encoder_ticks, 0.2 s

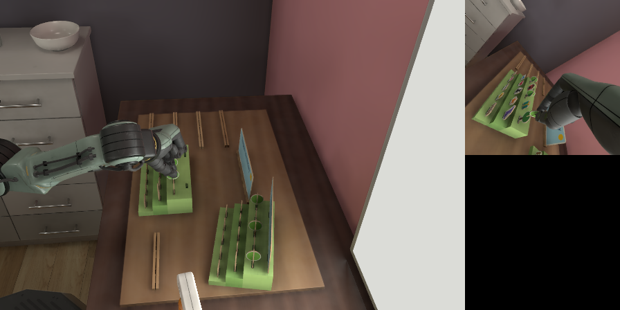R joints 71 19 101 54 -105 -87, 404 -410 142, 33 -16 -93, 82 54 19, 0, tips 19 47 149, 22 62 150, 8 54 76, -14 52 67. Torso joints 719. Base. Camera -143 -947 797, 65 43 -63, 58 -82 3
2855,2264,3200,2658,848,1061,0,19,47,149,22,62,150,8,54,76,-14,52,67,719,0,0,2048

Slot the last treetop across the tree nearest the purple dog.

2854,2265,3199,2658,849,1061,0,21,60,144,24,49,146,8,54,75,-14,52,68,719,0,0,2048
